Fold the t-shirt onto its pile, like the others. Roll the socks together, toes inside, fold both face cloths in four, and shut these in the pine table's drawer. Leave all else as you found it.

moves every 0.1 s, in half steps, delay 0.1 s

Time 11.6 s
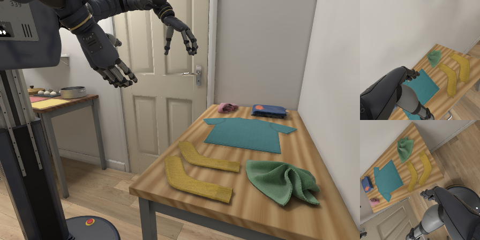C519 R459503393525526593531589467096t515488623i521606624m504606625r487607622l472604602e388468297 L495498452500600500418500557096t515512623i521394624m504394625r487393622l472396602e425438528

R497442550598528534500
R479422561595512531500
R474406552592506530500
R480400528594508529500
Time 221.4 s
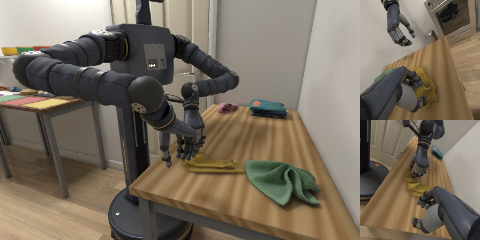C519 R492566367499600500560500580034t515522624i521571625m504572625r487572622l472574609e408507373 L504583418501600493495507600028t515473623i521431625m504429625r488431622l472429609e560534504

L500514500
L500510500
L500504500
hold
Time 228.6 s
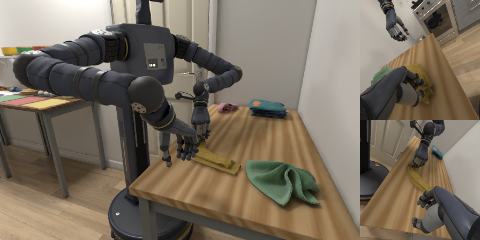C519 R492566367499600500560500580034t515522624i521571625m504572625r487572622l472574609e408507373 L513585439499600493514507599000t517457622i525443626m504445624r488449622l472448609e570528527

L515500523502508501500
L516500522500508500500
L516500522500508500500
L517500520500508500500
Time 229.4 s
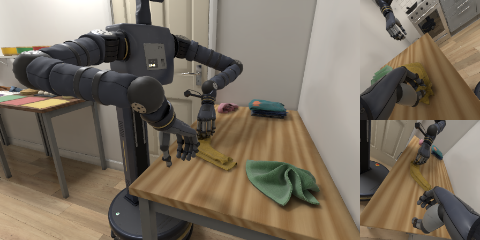C519 R492566367499600500560500580034t515522624i521571625m504572625r487572622l472574609e408507373 L520585449498600493524507597000t517457622i525443626m504446624r488449622l472448609e574521539

L519500519500508500500
L519500519500508500500
L519500519503508500500
L519500521503506500500
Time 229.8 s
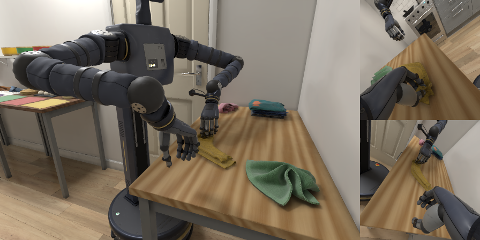C519 R492566367499600500560500580034t515522624i521571625m504572625r487572622l472574609e408507373 L524585453498600493530507595000t518457622i525443626m504446624r488449622l472448609e576515543

L515500516500506500500
L508500509
hold
hold
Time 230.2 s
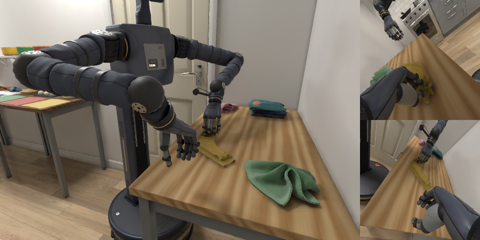C519 R492566367499600500560500580034t515522624i521571625m504572625r487572622l472574609e408507373 L527585456498600494534507594000t518457622i525443626m504446624r488449622l472448609e576511546

hold
L498492496510500497500
L496484492518500493500
L497482488520500493500
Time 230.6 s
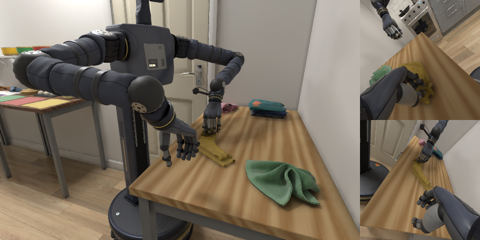C519 R492566367499600500560500580034t515522624i521571625m504572625r487572622l472574609e408507373 L527583456500600498534502594000t518457622i525443626m504446624r488449622l472448609e577511545

L497482488520500493500
L495486486520500493500
L493488482520500493500
L493490482520500493500
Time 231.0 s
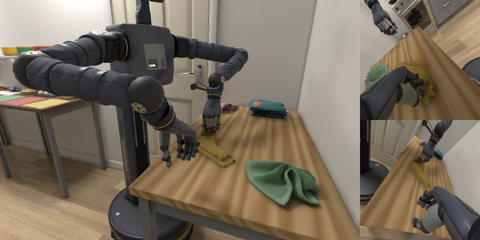C519 R492566367499600500560500580034t515522624i521571625m504572625r487572622l472574609e408507373 L526580454505599514534485593000t517457622i525443626m504446624r488449622l472448609e578506533

L494492481520500493500
L493492480520500493500t502473486
L493492480520500493500
L491498481519500491500
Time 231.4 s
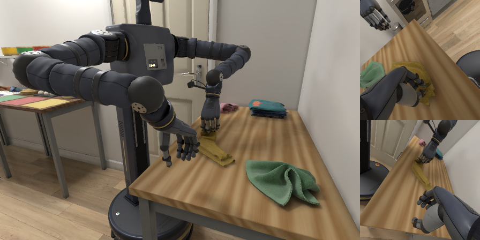C519 R492566367499600500560500580034t515522624i521571625m504572625r487572622l472574609e408507373 L525578450510595529532469589000t517457622i525443626m504446624r488449622l472448609e577503520

L493504480518500493500
L493506480516500495500
L493506480516500495500e479488445
L493506480518500493500e478490446
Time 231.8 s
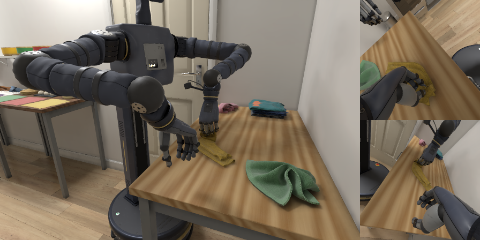C519 R492566367499600500560500580034t515522624i521571625m504572625r487572622l472574609e408507373 L524579446515590542530456584000t517457622i525443626m504446624r488449622l472448609e573501507

L493506480518500493500
L492508484514500495500
L494510488508500496500
L497510490507500498500
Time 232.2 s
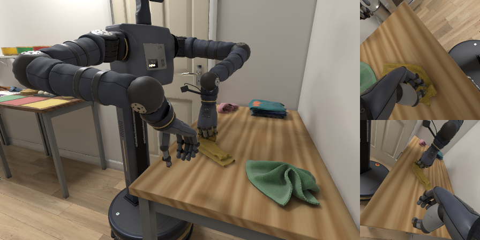C519 R492566367499600500560500580034t515522624i521571625m504572625r487572622l472574609e408507373 L522580442518583552528445579000t517457622i525443626m504446624r488449622l472448609e568500497

L497510490510500497500
L497510490508500496500
L496510489507502498500
L498506493
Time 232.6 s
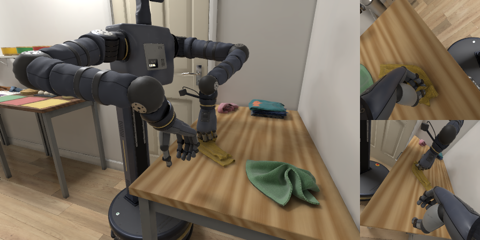C519 R492566367499600500560500580034t515522624i521571625m504572625r487572622l472574609e408507373 L522582440520580557527440575000t517457622i525443626m504446624r488449622l472448609e565502492

L498502499501500498500
hold
L500500500500500500500
hold
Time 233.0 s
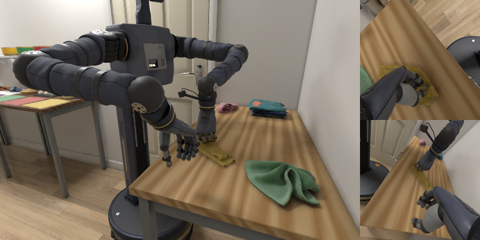C519 R492566367499600500560500580034t515522624i521571625m504572625r487572622l472574609e408507373 L521583440521579558527438574000t517457622i525443626m504446624r488449622l472448609e564502490

hold
L500498500495500504500t501480491i495515494m501505498r500499500l500499500
L498498499489500504500t499496499i496506498m500499500r500494500l500494500
L500498500488500503500t498507502i498499500m500495501r500492500l500493500
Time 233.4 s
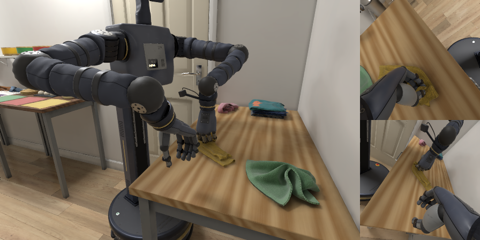C519 R492566367499600500560500580034t515522624i521571625m504572625r487572622l472574609e408507373 L521583440520581556528441576000t516457622i523442626m504446624r488449622l472447609e564503491

L498498499486500505500t499510502i499498500m500494501r500492500l500494500
L500498497486500505500t499512502i499495500m500493501r500493500l500493500
L500500497486500505500t500509501m500496501r500496500
L500498497488500506500t500506500i500495500m500496500r500495500l500493500
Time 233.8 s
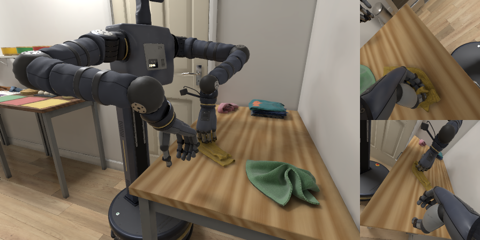C519 R492566367499600500560500580034t515522624i521571625m504572625r487572622l472574609e408507373 L521583439517586547530450581014t515468625i521439626m504439625r488439621l472438609e567503495

L500498497488500506500t500501500i500498500l500496500
L500498497484500505500t500502500i500497500m500497500r500496500l500496500
L498498499481500506500i500497500m500497500r500497500l500497500
L498498499480500507500t500503500i500496500m500497500r500496500l500497500
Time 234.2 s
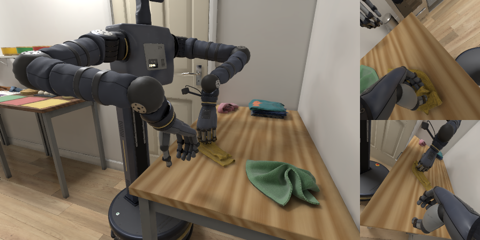C519 R492566367499600500560500580034t515522624i521571625m504572625r487572622l472574609e408507373 L521582438513592537532461586021t515472625i521435626m504435626r488435621l472433609e569504500

L500500497480498507500i500498500r500498500e511506528
L500500497480498507500t500503500i500497500m500497500r500497500l500497500
L500498497480500507500
L500496497480500507500
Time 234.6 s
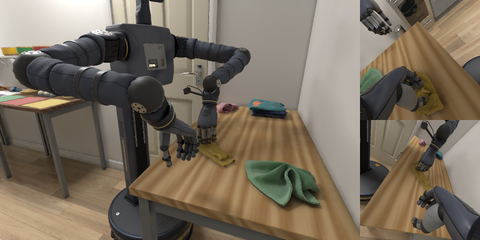C519 R492566367499600500560500580034t515522624i521571625m504572625r487572622l472574609e408507373 L520582436508597522533476591028t515474625i521432626m504432625r487431621l472430609e572506507

L498498496480500507500
L498498496480500507500
L500496497480500507500
L502484501480500507500
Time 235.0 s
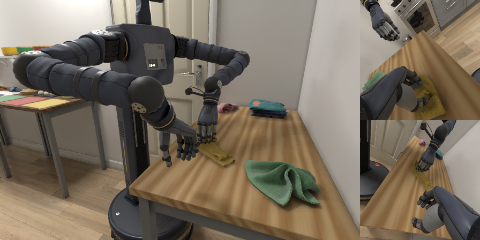C519 R492566367499600500560500580034t515522624i521571625m504572625r487572622l472574609e408507373 L520582435502600507534492594030t515475625i521431626m504431626r487430622l472429609e574510514

L501474506482500507500
L501468508482500507500
L503468510482500507500t500501500m500499500r500499500l500499500
L507482518486500505500
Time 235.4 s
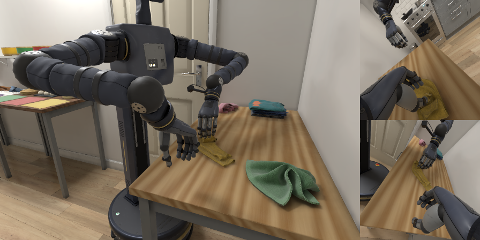C519 R492566367499600500560500580034t515522624i521571625m504572625r487572622l472574609e408507373 L520576436497600493534508594030t515475625i521431626m504431626r487430622l472429609e576511523

L510496527489500504500t500502500i500499500l501498500
L512500531489500504500m500499500r500499500
L512500531489500504500i500498500m500499500r500499500
L511500533489500504500r500499500l500499500
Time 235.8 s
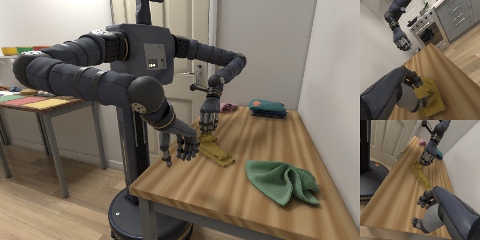C519 R492566367499600500560500580034t515522624i521571625m504572625r487572622l472574609e408507373 L522574441494598484533517593032t515477625i521430626m504430626r487429622l473427609e577513534

L510502530489500504500
L507502518493500502500
L502500507
hold
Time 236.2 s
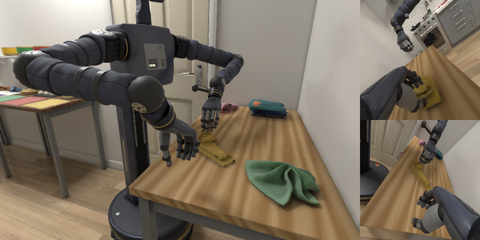C519 R492566367499600500560500580034t515522624i521571625m504572625r487572622l472574609e408507373 L523574446492597477533524591033t515477625i521429626m504429626r487428622l473426609e576514545

hold
hold
L500500500
hold
hold
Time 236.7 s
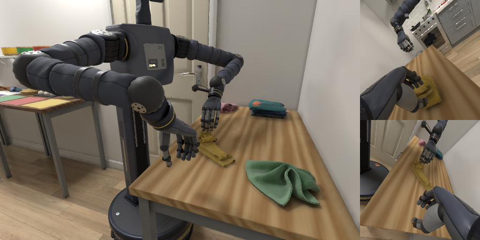C519 R492566367499600500560500580034t515522624i521571625m504572625r487572622l472574609e408507373 L523574446492597478533524591033t515477625i521429626m504429626r487428622l473426609e576514545

hold
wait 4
L500514500501500498500
L499526502504500498500
L499530502507500498500
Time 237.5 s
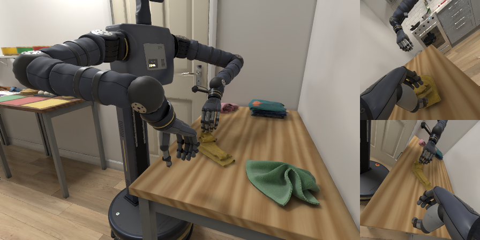C519 R492566367499600500560500580034t515522624i521571625m504572625r487572622l472574609e408507373 L523577446492597479533523592033t515477625i521429626m504429626r487428622l473426609e576514544

L502530501507500498500
L500524500
L500514500
L500510500
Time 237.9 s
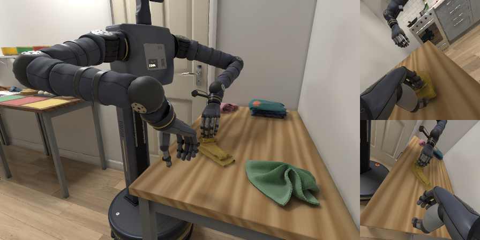C519 R492566367499600500560500580034t515522624i521571625m504572625r487572622l472574609e408507373 L523582446493598482533519592033t515477625i521429626m504429626r487428622l473426609e575517542

L500510500
L500512500
L500512500
hold
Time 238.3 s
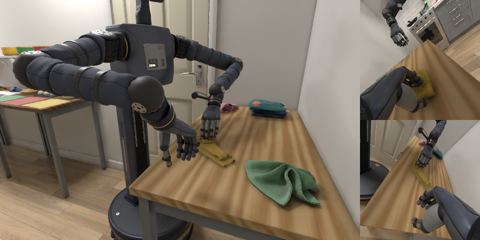C519 R492566367499600500560500580034t515522624i521571625m504572625r487572622l472574609e408507373 L523585446493598482533519592033t515477625i521429626m504429626r487428622l473426609e575518542

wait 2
Lm500499500
L500502500
hold
L500504500
hold
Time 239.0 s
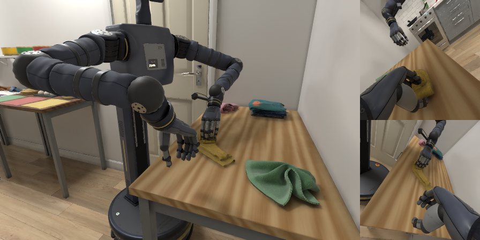C519 R492566367499600500560500580034t515522624i521571625m504572625r487572622l472574609e408507373 L523585446493598482533519592034t515477625i521429626m504428625r487428622l473426609e575519542

hold
L500504500
Lm500500499
Lt501501499i500500499
hold
L498504499
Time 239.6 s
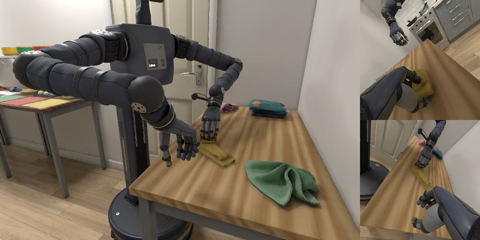C519 R492566367499600500560500580034t515522624i521571625m504572625r487572622l472574609e408507373 L524586446493598482533519592034t515477624i521429625m504429625r487428622l473426609e575519542

Lm500500501
Lt501497500m500499501r500504500l500504500
Lt501491499i500503500m500501500
Lt501485497i500507499m500503499l500504500
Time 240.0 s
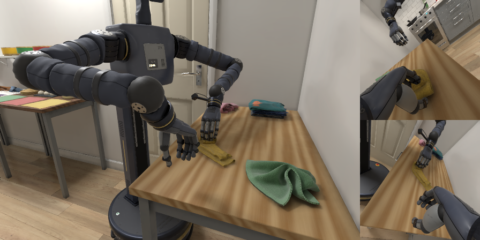C519 R492566367499600500560500580034t515522624i521571625m504572625r487572622l472574609e408507373 L523586446493598482533519592034t515477624i521429625m504429625r487430622l473428609e575519542

Lr500502500
Lt500494499r500502500l500502500
Lt500501501i500501500m500501500r500503500l500503500
Lt500505502i500500501m500501501l500503500
Lr500502500
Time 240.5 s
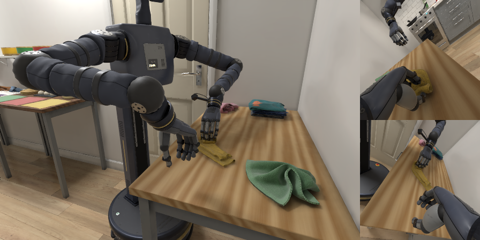C519 R492566367499600500560500580034t515522624i521571625m504572625r487572622l472574609e408507373 L523586446493598482533519592018t516465622i521434624m504431624r487434622l472432609e574519542

L500502500t500504501i500500501
L498504499t499505501i500499500r500497500l500497500
L500504497m500501500r500497500
L500504497i500501500r500499500l500499500
